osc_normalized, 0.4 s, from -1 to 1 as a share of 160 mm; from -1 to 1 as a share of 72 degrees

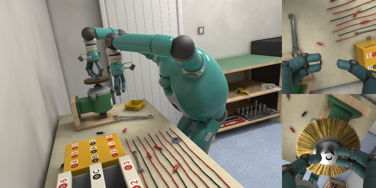R 566 4 1062, 0 -2 -100, 48 -88 1, 27, tips 0 -23 129, 12 22 130, -12 22 130. L 488 277 1018, 0 0 -100, 34 94 0, 30, tips 0 24 130, 12 -23 131, -12 -23 130. Base. Camera 631 1170 1282, -25 -92 -29, -95 29 -12

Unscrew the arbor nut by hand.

[0.000, 0.001, -0.003, 0.000, -0.006, -0.174, 0.74, 0.000, 0.034, 0.000, 0.000, -0.048, -0.001, 0.000, -0.046, 0.000, 0.000, 0.000, 0.000, 0.000, 0.000, 0.000, 0.52, 0.000, 0.000, 0.000, 0.000, 0.000, 0.000, 0.000, 0.000, 0.000, 0.000, 0.000, 0.000]
